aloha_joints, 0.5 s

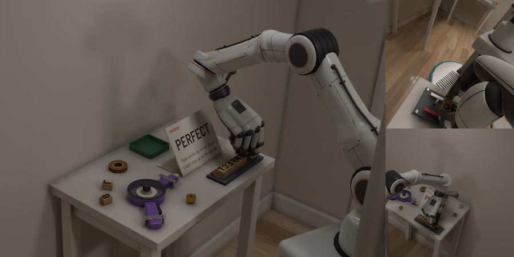R joints -10 41 79 -52 117 136, 588 7 41, 6 -13 -99, -93 -36 -1, 11, tips 21 44 176, 22 88 178, 9 64 89, -15 61 79, -31 60 72. Torso joints 418. Camera -776 1040 993, 76 -47 -46, -50 -87 6
[-0.169, 0.715, 1.378, -0.911, 2.034, 2.369, 0.08, 0.021, 0.044, 0.176, 0.022, 0.088, 0.178, 0.009, 0.064, 0.089, -0.015, 0.061, 0.079, -0.031, 0.060, 0.072, 0.418]

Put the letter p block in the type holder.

[-0.172, 0.718, 1.380, -0.904, 2.027, 2.376, 0.00, 0.023, 0.053, 0.174, 0.023, 0.079, 0.175, 0.009, 0.064, 0.089, -0.014, 0.061, 0.079, -0.031, 0.060, 0.073, 0.418]
